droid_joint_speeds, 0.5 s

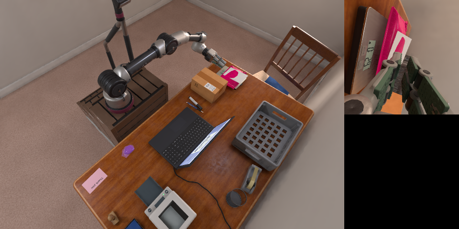R joints -86 78 39 97 -77 26, 538 687 87, 97 8 -21, 21 1 98, 13. Camera 998 -352 1118, -36 37 -86, 72 69 0

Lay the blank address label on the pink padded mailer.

[0.02, -0.37, 0.20, 0.48, 0.12, -0.32, 0.29]
